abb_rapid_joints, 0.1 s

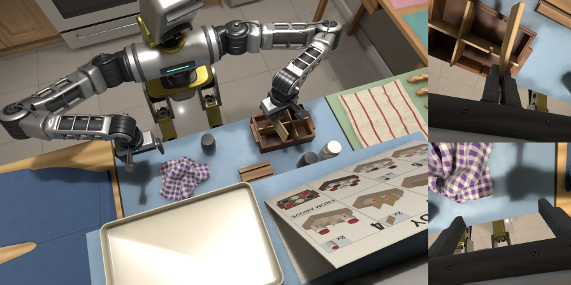R joints 118 55 -102 128 -71 89 -109, 327 -188 981, 0 0 -100, 0 -100 0, 110. L joints 97 74 -79 130 103 -102 67, 319 277 977, 1 0 -100, 17 -98 0, 5. Torso joints 350. Base. Camera 713 -22 1849, -38 7 -92, 28 96 -4
T_ROB_R: MoveAbsJ [118.4,54.9,-102.4,128.2,-70.6,88.8,-108.6], vmax, fine, tool0;
T_ROB_R: g_MoveTo 110.0;
T_ROB_L: MoveAbsJ [96.8,73.8,-78.9,129.7,102.6,-102.2,67.4], vmax, fine, tool0;
T_ROB_L: g_MoveTo 4.5;
Set_torso [350.2];
Set_base [0.0,0.0,0.0];

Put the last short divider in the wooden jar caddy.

T_ROB_L: MoveAbsJ [96.4,77.1,-78.0,131.4,103.4,-102.9,57.9], vmax, fine, tool0;
T_ROB_L: g_MoveTo 0.0;
